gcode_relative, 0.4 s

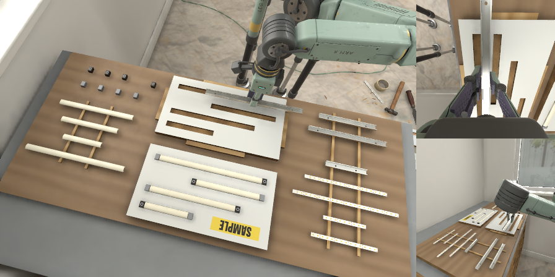R 526 -68 89, 0 0 -100, 100 8 0, 16. Base. Camera 947 -102 737, -36 -9 -93, -30 95 3

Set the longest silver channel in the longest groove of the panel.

G91 G1 X-11.7 Y-68.0 Z-11.7 A-0.2 B-0.2 C0.0 S10.6
